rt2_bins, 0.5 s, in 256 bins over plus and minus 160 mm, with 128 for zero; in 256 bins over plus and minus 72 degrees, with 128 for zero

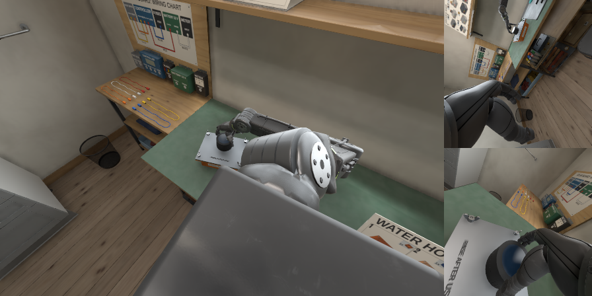R 323 -497 944, 0 1 -100, 96 -29 0, 81, tips 13 -11 103, 20 89 104, 5 90 105, -8 33 55, -18 33 50. L 495 401 1092, 42 3 -91, -9 100 0, 56, tips 13 -5 105, 20 -74 106, 5 -74 106, -8 -34 55, -18 -33 50. Base. Head -60 53. Camera 87 -64 1533, 30 -52 -80, -87 -50 0

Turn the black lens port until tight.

0 128 127 127 128 127 220 0 128 128 128 128 128 128 128 128 128 128 128 128 128 128 128 128 128 128 128 128 128 77 128 128 128 128 128 128 128 128 128 128 128 128 128 128 128 128 128 128 128 128
